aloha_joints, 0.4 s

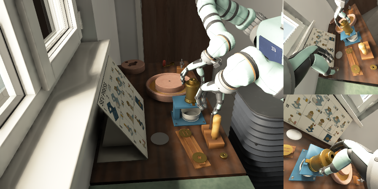R joints 131 26 -98 105 117 -103 162, 452 47 186, 0 0 -100, 91 -42 0, 66, tips 12 0 104, 18 79 105, 3 79 105. L joints 41 90 -7 107 139 -89 3, 467 331 252, 0 0 -100, -58 82 0, 25, tips 13 -20 104, 18 -58 105, 3 -58 105. Torso joints 183. Base. Camera 668 903 661, 0 -86 -52, -100 3 -5
[0.722, 1.571, -0.127, 1.870, 2.425, -1.559, 0.049, 0.31, 0.013, -0.020, 0.104, 0.018, -0.058, 0.105, 0.003, -0.058, 0.105, 2.280, 0.450, -1.704, 1.830, 2.041, -1.801, 2.822, 0.82, 0.012, 0.000, 0.104, 0.018, 0.079, 0.105, 0.003, 0.079, 0.105, 0.183, 0.000, 0.000, 0.000]

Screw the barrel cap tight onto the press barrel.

[0.726, 1.570, -0.130, 1.870, 2.424, -1.561, 0.052, 0.31, 0.013, -0.021, 0.104, 0.019, -0.058, 0.105, 0.003, -0.058, 0.105, 2.190, 0.542, -1.627, 1.937, 1.845, -1.738, 2.601, 0.80, 0.012, 0.001, 0.104, 0.018, 0.078, 0.105, 0.003, 0.078, 0.105, 0.183, 0.000, 0.000, 0.000]
